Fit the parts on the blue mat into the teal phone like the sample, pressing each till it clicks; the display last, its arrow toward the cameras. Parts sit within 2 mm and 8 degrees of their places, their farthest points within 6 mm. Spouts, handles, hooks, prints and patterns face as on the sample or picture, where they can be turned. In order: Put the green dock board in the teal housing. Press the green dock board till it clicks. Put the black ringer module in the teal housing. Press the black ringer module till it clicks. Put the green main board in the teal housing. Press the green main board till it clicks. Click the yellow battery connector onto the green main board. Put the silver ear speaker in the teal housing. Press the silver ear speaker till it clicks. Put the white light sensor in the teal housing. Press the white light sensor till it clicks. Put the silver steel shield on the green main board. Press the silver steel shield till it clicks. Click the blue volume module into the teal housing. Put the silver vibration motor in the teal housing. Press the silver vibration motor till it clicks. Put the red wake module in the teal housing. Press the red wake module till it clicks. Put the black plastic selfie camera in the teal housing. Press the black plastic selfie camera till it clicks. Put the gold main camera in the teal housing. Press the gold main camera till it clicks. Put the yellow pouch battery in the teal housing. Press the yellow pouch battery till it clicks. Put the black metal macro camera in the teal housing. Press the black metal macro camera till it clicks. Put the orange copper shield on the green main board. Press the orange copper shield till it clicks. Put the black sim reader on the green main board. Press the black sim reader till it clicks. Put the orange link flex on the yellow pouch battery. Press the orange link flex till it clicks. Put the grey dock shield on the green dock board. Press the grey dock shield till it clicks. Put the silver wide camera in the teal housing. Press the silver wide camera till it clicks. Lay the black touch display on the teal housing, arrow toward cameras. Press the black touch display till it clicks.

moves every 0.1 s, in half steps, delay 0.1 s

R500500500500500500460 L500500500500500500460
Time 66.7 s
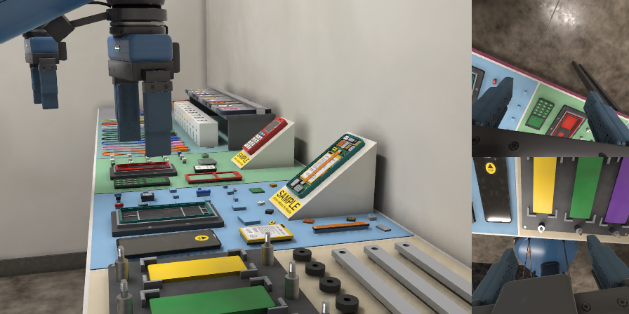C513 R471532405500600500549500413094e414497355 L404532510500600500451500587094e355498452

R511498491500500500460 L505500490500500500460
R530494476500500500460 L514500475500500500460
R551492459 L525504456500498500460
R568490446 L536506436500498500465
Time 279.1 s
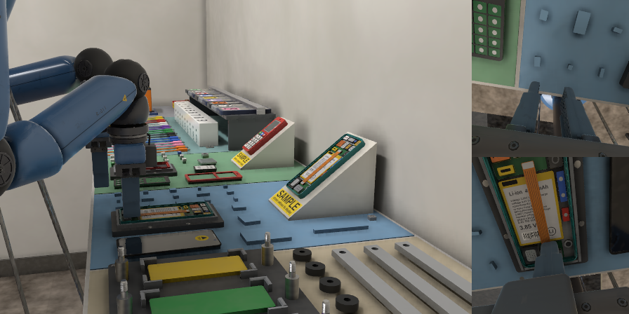C513 R453576468500600500524500403000e422536397 L431572505500600500524500403030e354521523

hold
hold
R500512498
R500500498
R500490498500500500500
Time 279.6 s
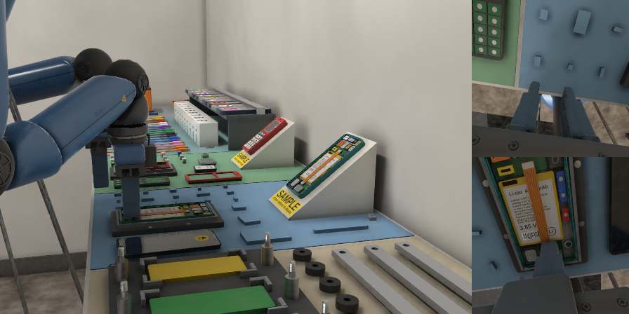C513 R453576468500600500524500403000e422536397 L431572505500600500524500403030e354521523

R502482498500500500523
R516480499500496500500
R536484500500490500500
R560490502500482500500
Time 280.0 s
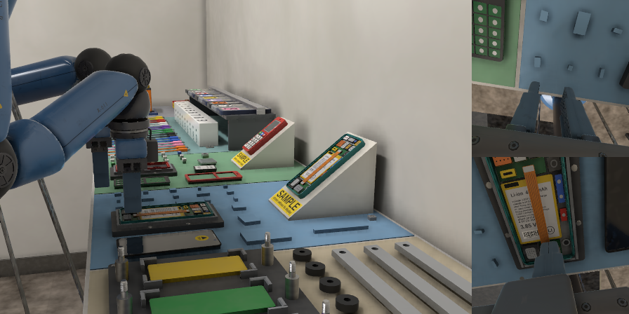C513 R455573467500600500525500403006e422536398 L431572505500600500524500403030e354522523

R580496501500476500500
R592500500500474500500
R598500500500472498500
R598500500500470498500
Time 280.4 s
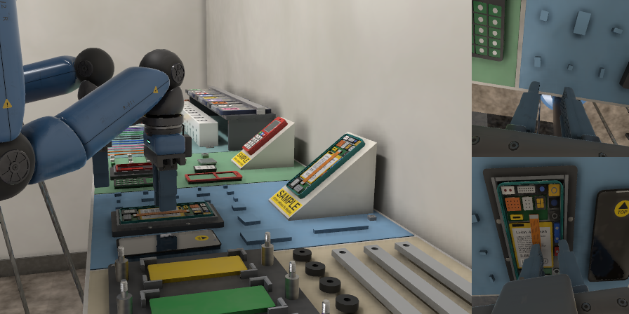C513 R471572467499600500541500409023e426536406 L431572505500600500524500403030e354521523

R598500500500470498500
R600500501500472498500
R600498501498472498500
R600498501498470498500
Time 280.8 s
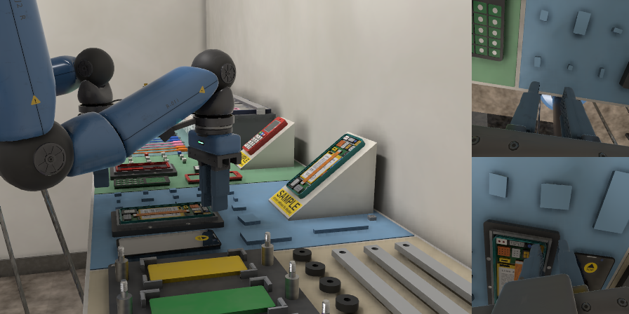C513 R492572467499600500560501420023e436535415 L431572505500600500524500403030e354521523

R600500501500470500500
R598500500500472500500
R598498500500472498500
R598498500500470498500
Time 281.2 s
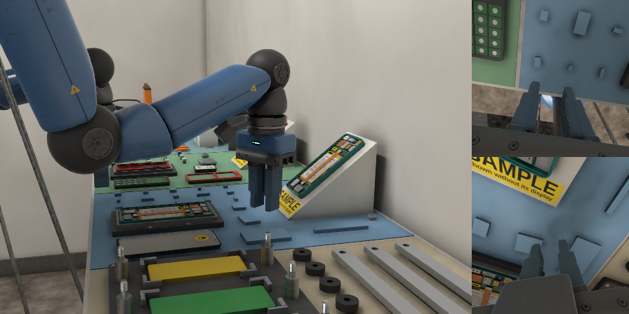C513 R514572466499600500576501435023e450532423 L431572505500600500524500403030e354521523

R598500500500470498500
R598500500500472498500
R598500500500472498500
R590500500500474498500
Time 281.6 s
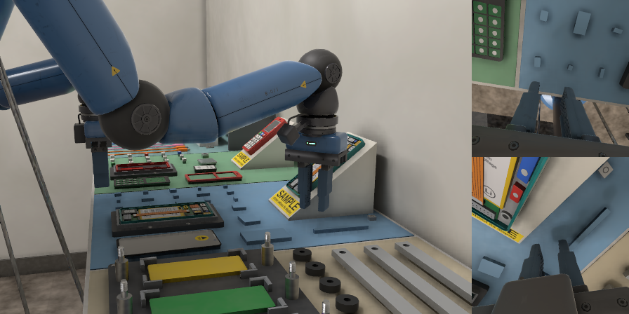C513 R536572466499600500588500453023e467524429 L431572505500600500524500403030e354521523

R580504501500476498500
R562506502500482498500
R540504501500488500500
R518502501
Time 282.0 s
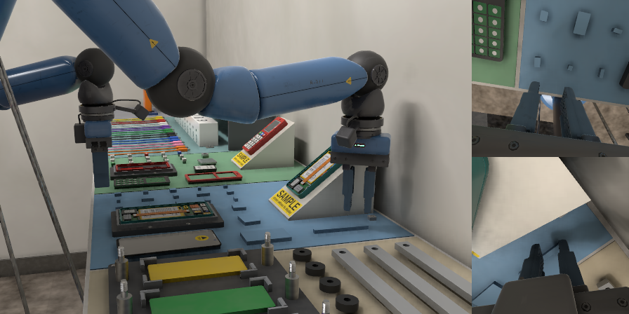C513 R553573466500600500595500470023e481513432 L431572505500600500524500403030e354521523

R506500500
R500500500500500498500
hold
R498500500502500500500
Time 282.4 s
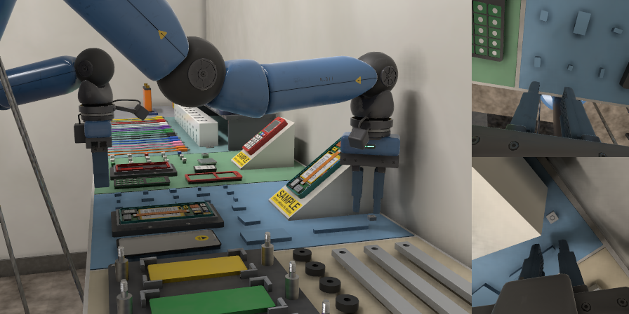C513 R556573466500600500596500472023e483511433 L431572505500600500524500403030e354521523

R500500504506500498500
R503500508512500497500
R507500513520500493500
R509500515529500492500
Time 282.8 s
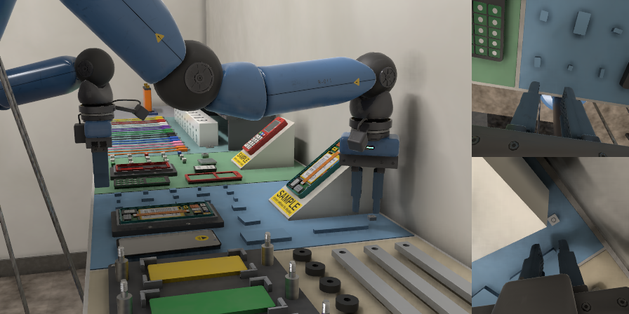C513 R556574467501600504596500472023e482512432 L431572505500600500524500403030e354521523

R509502519533500492500
R511500519533500492500
R511502521533500490500
R511500521535500490500
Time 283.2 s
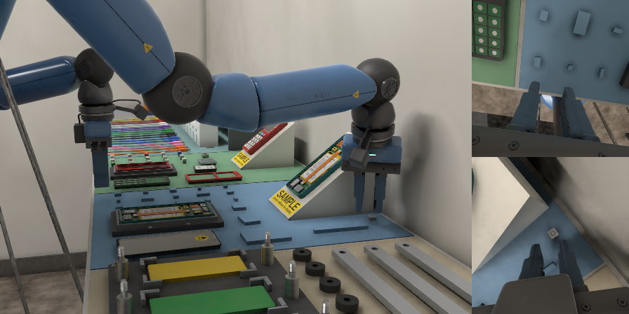C513 R558574470507596527596500472023e479517427 L431572505500600500524500403030e354521523

R509500519533500492500
R509500515529500492500
R507500513520500493500
R503502508514500495500
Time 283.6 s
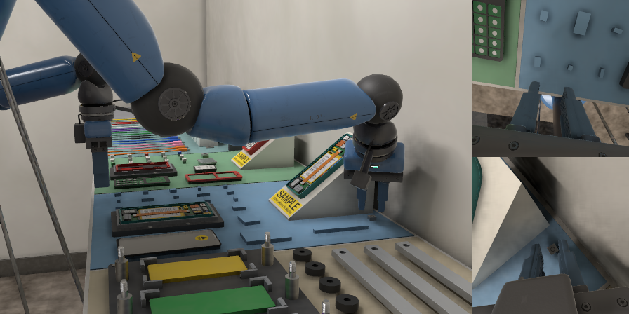C513 R561574474514586548596500472023e476520422 L431572505500600500524500403030e354521523

R502512504508500499500
R500522502
R500518500
R498512500
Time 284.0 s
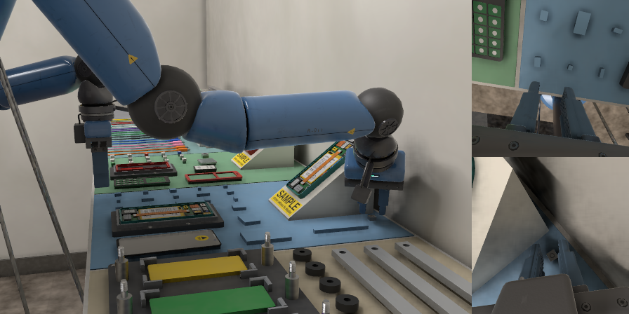C513 R561576476516583554596500472023e476520421 L431572505500600500524500403030e354521523

hold
hold
R500500500500500500477
hold
hold
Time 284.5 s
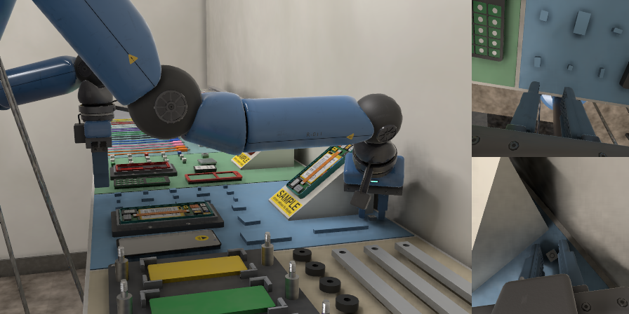C513 R561578476516583554596500472023e476520421 L431572505500600500524500403030e354521523

hold
hold
hold
R500498500
R500496500
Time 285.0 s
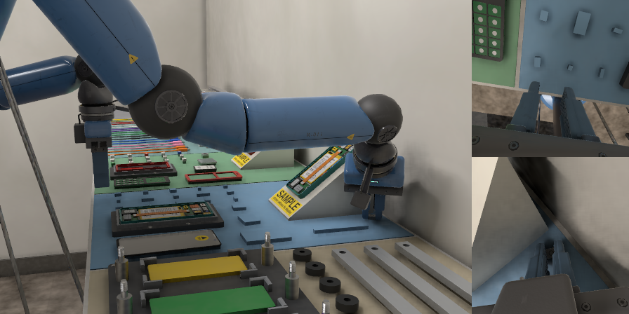C513 R561578476516583554596500472012e476520421 L431572505500600500524500403030e354521523

R498494500
R486494497
R472498492
R457500487
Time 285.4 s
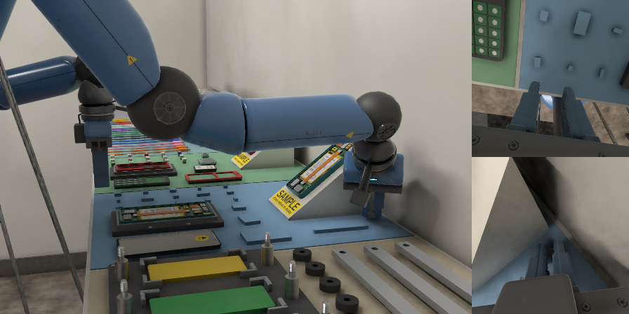C513 R560577475516583554596500472012e475521421 L431572505500600500524500403030e354521523

R443500484
R439500484
R443498486
R455500489
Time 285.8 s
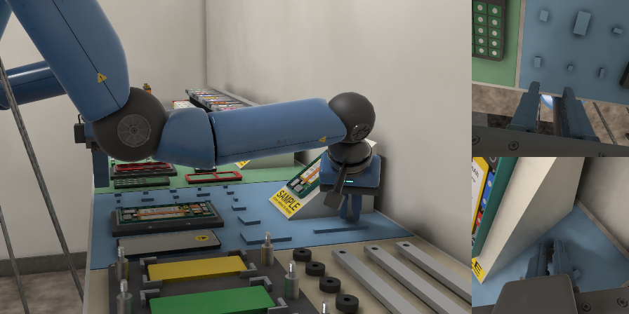C513 R549577472516583554596500472012e463528418 L431572505500600500524500403030e354521523

R470502492
R486504497
R496504500500500500510
R500504500
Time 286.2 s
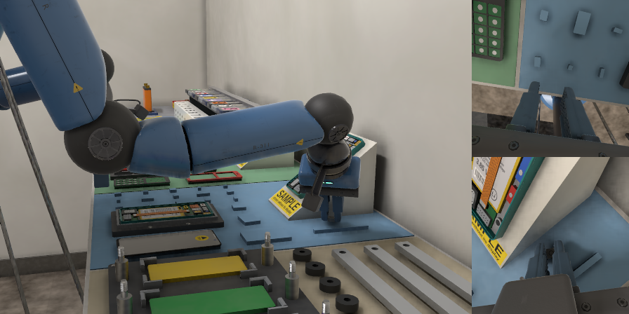C513 R542577471516583554596500472012e456531416 L431572505500600500524500403030e354521523

hold
hold
hold
hold
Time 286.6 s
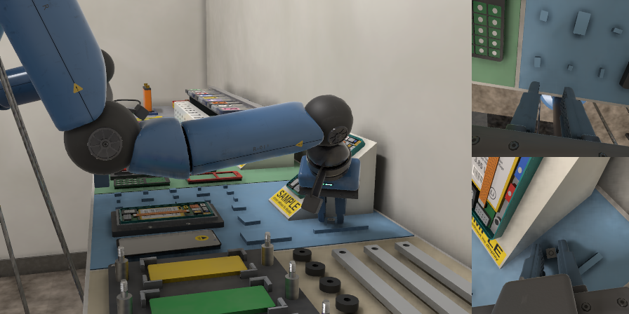C513 R542578471516583554596500472022e456531416 L431572505500600500524500403030e354521523

R500498500
R500484500
R500472500
R500480500494500502500
R500492498486500503500
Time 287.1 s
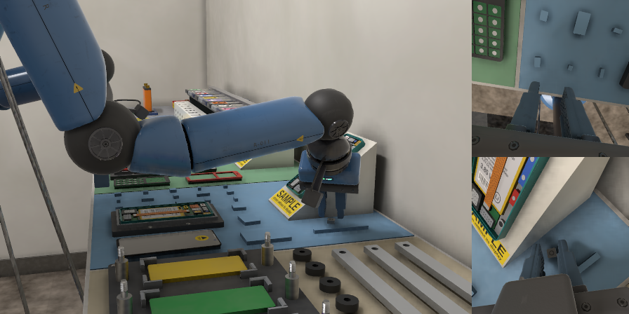C513 R542575471516583554596500472022e456531416 L431572505500600500524500403030e354521523

R500498496480500505500
R498500496473500508500
R498500496467500510500
R498498496465500510500
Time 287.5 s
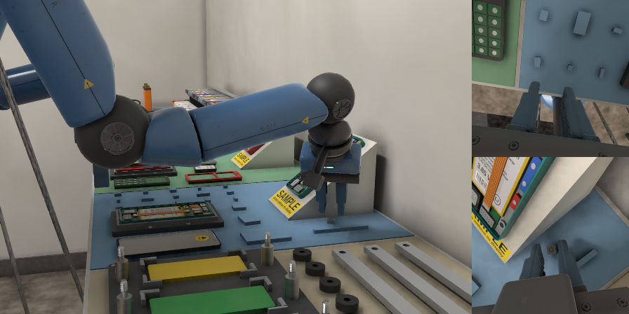C513 R542574470512590541596500472022e460529419 L431572505500600500524500403030e354521523

R498498496467500510500
R498498494467500508500
R498498494467500508500
R498498496471500508500
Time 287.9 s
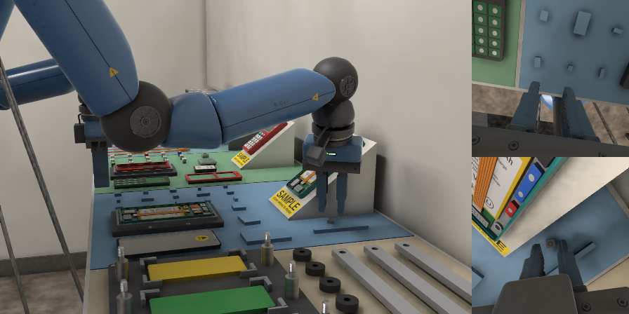C513 R541574469505598517596500472022e466525425 L431572505500600500524500403030e354521523

R498498498480500507500
R498498496486500503500
R499500492
R499500490498500500500
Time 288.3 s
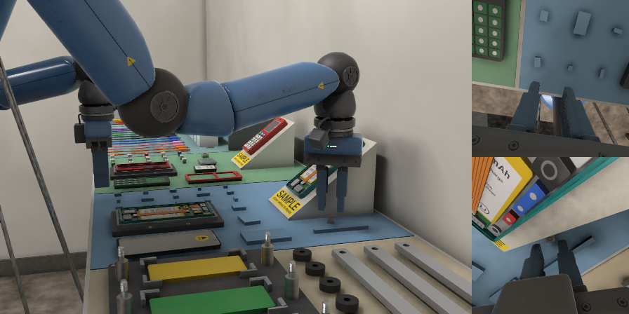C513 R541573468500600501596500472022e471521430 L431572505500600500524500403030e354521523

hold
hold
hold
R500510502500498500503
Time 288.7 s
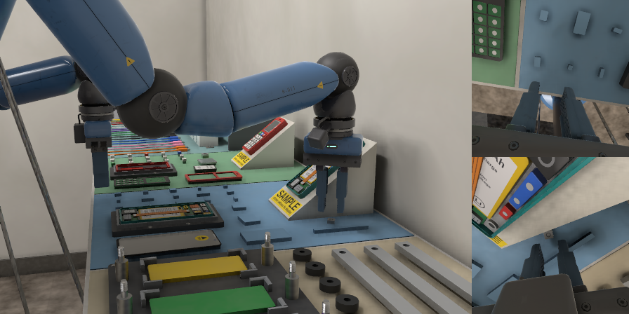C513 R541573467500600500596500472022e470522430 L431572505500600500524500403030e354521523

R500518504500496500500
R500512504
R500506502
R500510500
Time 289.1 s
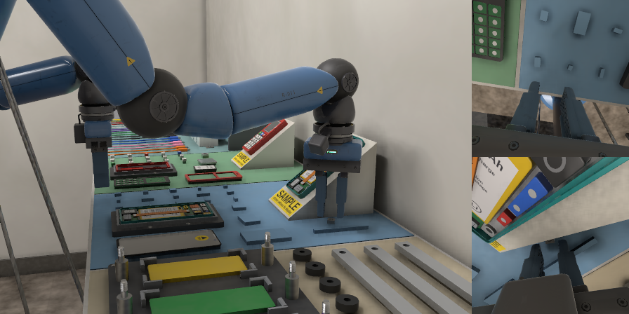C513 R541576467500600500596500474025e470521430 L431572505500600500524500403030e354521523

R500518500
R500516500
R500508500
hold
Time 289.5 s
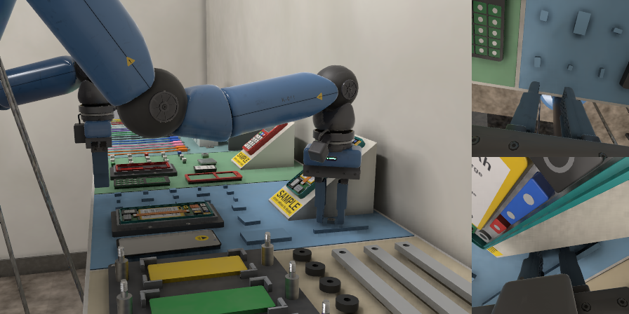C513 R541579468500600500596500474025e470521430 L431572505500600500524500403030e354521523

R500500500
R500500500500500500475
hold
hold
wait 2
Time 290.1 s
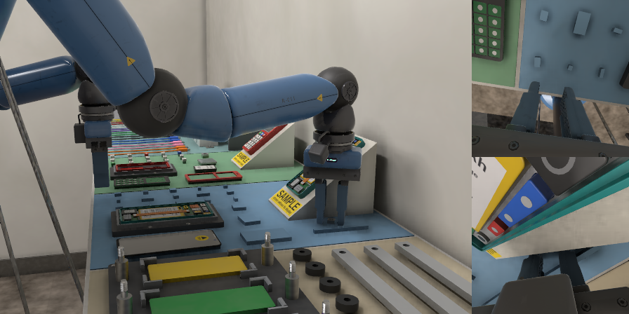C513 R541580468500600500596500474018e470521430 L431572505500600500524500403030e354521523

hold
R500496500
R500484500
R496472500
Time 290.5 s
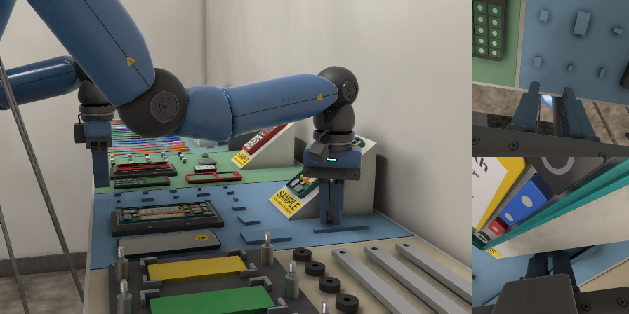C513 R541579468500600500596500474012e470521430 L431572505500600500524500403030e354521523

R482468499500496500500
R464474498500490500500
R440482498500484500500
R422490499500480502500
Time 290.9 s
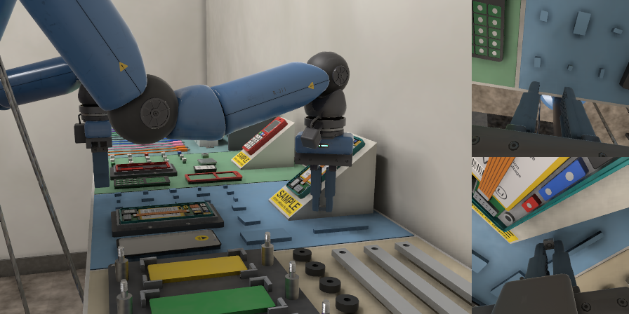C513 R536573467501600500598499479012e467523429 L431572505500600500524500403030e354521523

R410496498500478502500
R406500498500476500500
R404500496500476500500
R404500496500476502500
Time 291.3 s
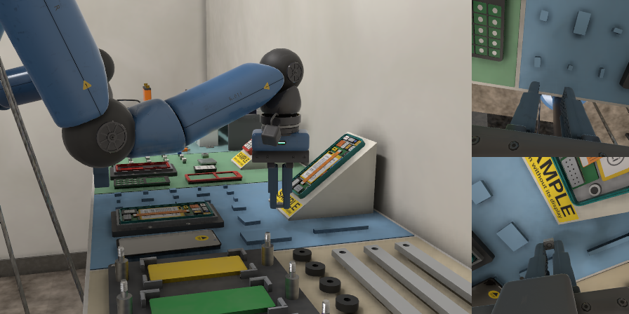C513 R516572467501600500600499496012e453531424 L431572505500600500524500403030e354521523

R404502498500476502500
R404502498500476502500
R410502496500478502500
R422502497500480500500
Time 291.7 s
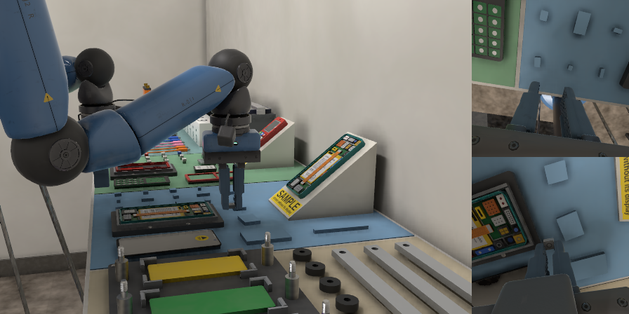C513 R495572467500600500599500514012e438535417 L431572505500600500524500403030e354521523

R442504498500484500500
R460506499500490502500
R480504501
hold
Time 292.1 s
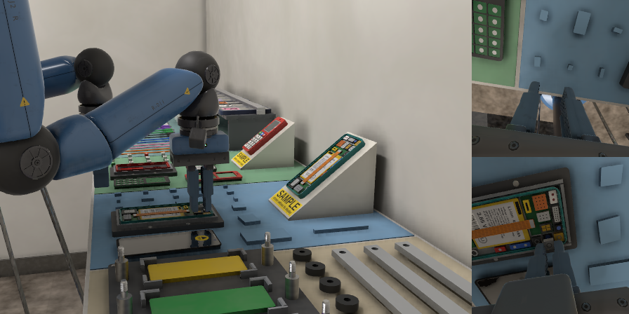C513 R483573467500600500597500524012e431536411 L431572505500600500524500403030e354521523

hold
R502502500500498500500
R502504498500496500500
R502504498
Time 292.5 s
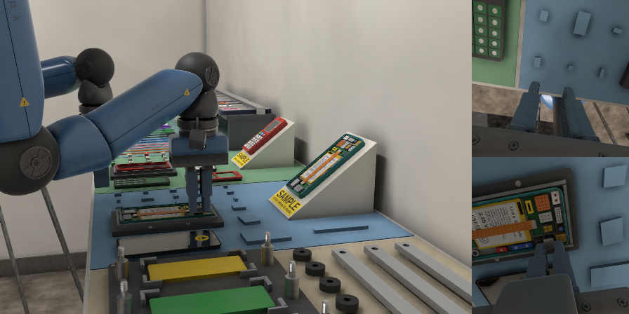C513 R483573467500600500597500525012e430536411 L431572505500600500524500403030e354521523

R500506500
R500506500
R500506500500500500510
R500504500500500500506
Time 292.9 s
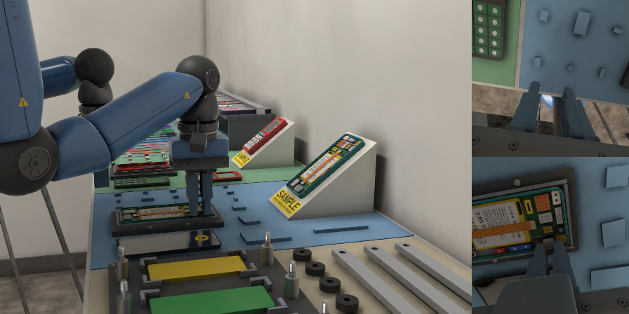C513 R483575467500600500597500526012e430536411 L431572505500600500524500403030e354521523

R500500500
hold
hold
R500498500
R500496504500500500482
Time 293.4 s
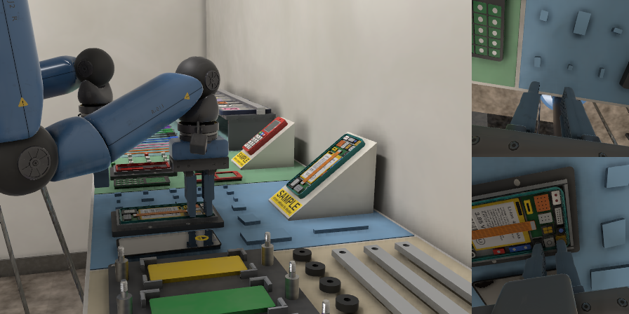C513 R483575467500600500597500526018e430536411 L431572505500600500524500403030e354521523

R495496518
R492500528
R495502522
hold
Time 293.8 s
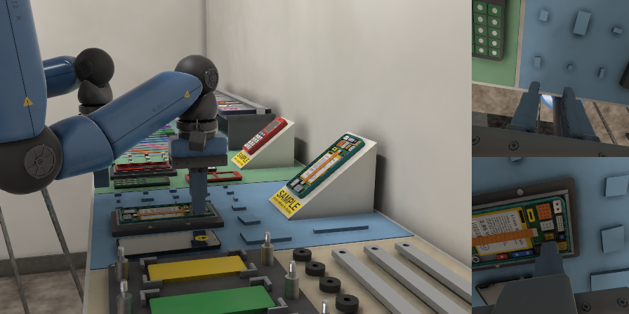C513 R482575470500600500597500526000e431536412 L431572505500600500524500403030e354521523

R500502500
R500504498
R500510500
R500514500
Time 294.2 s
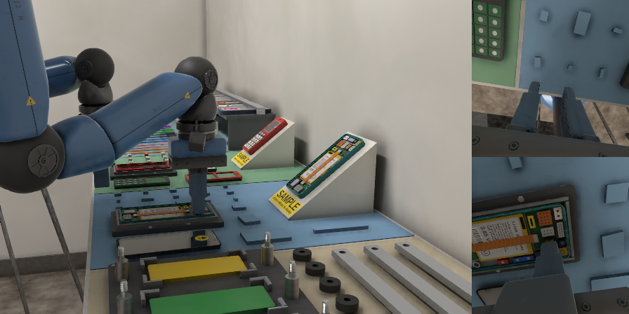C513 R482575471500600500597500526000e431536413 L431572505500600500524500403030e354521523

R498518500
R498522500500500500500
R498522500
hold
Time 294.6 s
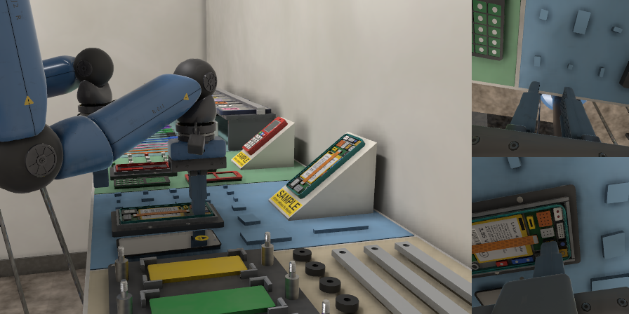C513 R482576471501600500597499526000e431536412 L431572505500600500523500403030e354521523

hold
R500510500
R500498500
R498488500
R498482500502502500540
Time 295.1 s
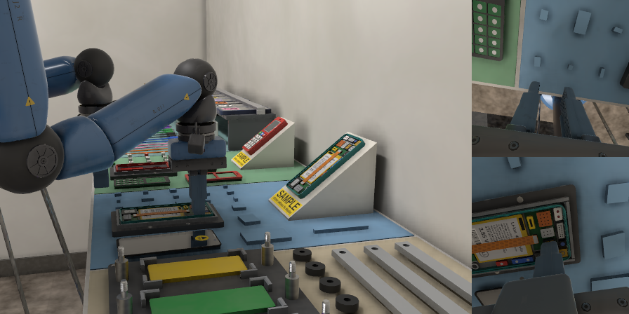C513 R482576471500600499597500526000e431536413 L431572505500600500524500403030e354522523

R498480496500506500540
R497484490500512500540
R495492486500522500540
R495498482500528500540
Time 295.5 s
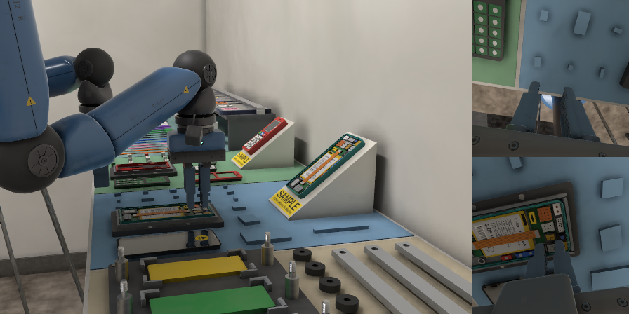C513 R482572470500600500598500521020e431536412 L431572505500600500524500403030e354521523

R493500480500532500540
R491500477500536500535
R491500477500536500500
R493500478500534500500
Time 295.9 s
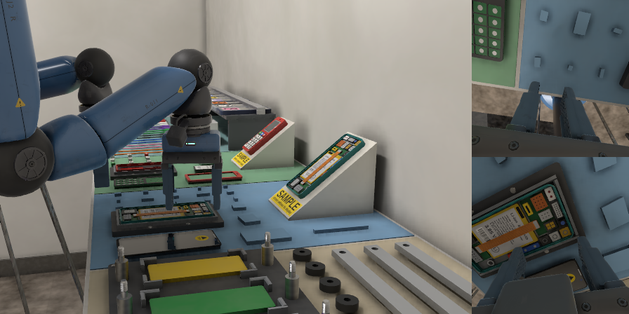C513 R480572466500600500600500497078e429536409 L431572505500600500524500403030e354521523

R493500478500534500500
R493500478500536500500
R491500477500536500500
R491500477500536500500
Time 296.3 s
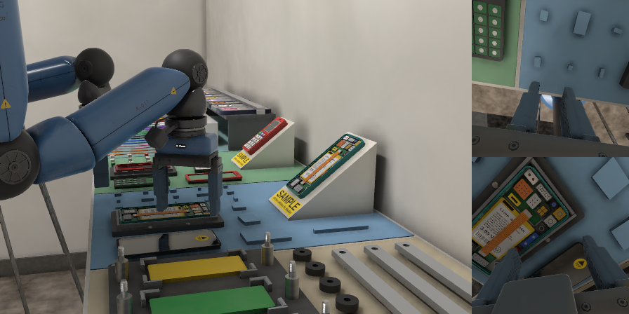C513 R479572461500600500595500470084e425536406 L431572505500600500524500403030e354521523

R491500477500536500500
R493500480500534500500
R493500478500534500500
R493500478500536500500
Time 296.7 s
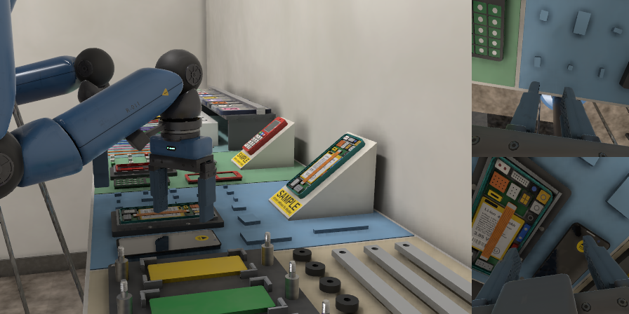C513 R477572456500600500584500446084e422536402 L431572505500600500524500403030e354521523

R491500477500536500500
R491500477500534502500
R491500477500534502500
R491500477498534500500
